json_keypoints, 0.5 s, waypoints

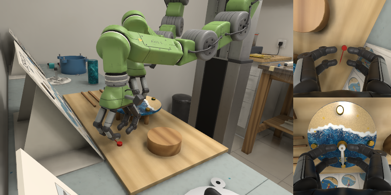R 499 81 83, -1 0 -100, 5 100 0, 23, tips 19 -19 130, 18 19 131, -18 19 131, -18 -19 131. L 623 216 39, -2 7 -100, 97 25 0, 22, tips 19 19 131, 18 -19 131, -18 -19 131, -18 20 131. Base. Camera 851 661 340, -54 -76 -35, -83 56 6
{"right": {"points": [500.8, 80.6, 203.3, 498.3, 59.8, 83.2, 500.6, 102.4, 83.4], "thumb": [18.9, -19.2, 130.5], "index": [18.4, 19.5, 130.8], "middle": [-18.4, 19.5, 130.7], "ring": [-18.4, -19.2, 130.9]}, "left": {"points": [625.7, 206.8, 158.4, 644.0, 221.1, 38.7, 602.9, 210.3, 38.7], "thumb": [18.5, 19.1, 130.6], "index": [18.4, -19.3, 130.6], "middle": [-18.4, -19.2, 130.7], "ring": [-18.4, 19.6, 130.9]}, "base": [0.0, 0.0, 0.000]}

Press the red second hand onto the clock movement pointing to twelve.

{"right": {"points": [501.5, 81.7, 203.3, 498.8, 59.6, 83.4, 501.1, 103.4, 83.2], "thumb": [18.8, -18.9, 130.5], "index": [18.4, 20.3, 130.8], "middle": [-18.4, 19.5, 131.1], "ring": [-18.4, -19.8, 131.3]}, "left": {"points": [625.2, 203.0, 159.2, 647.3, 213.6, 39.7, 603.8, 214.2, 39.6], "thumb": [18.5, 18.5, 130.6], "index": [18.4, -20.0, 130.7], "middle": [-18.4, -19.3, 131.0], "ring": [-18.4, 19.6, 131.3]}, "base": [-0.1, 0.0, 0.000]}
